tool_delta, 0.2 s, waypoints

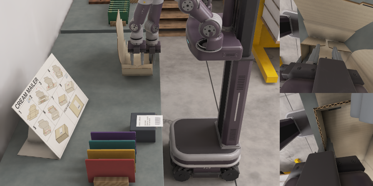R 39 1072 1792, 0 100 0, -100 0 2, 7. L -44 1020 1707, 0 100 0, -100 0 1, 43. Base. Camera 1103, -2 58 81, 100 3 0

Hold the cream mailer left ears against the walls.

R499500502500500500519 L500501506501500500501
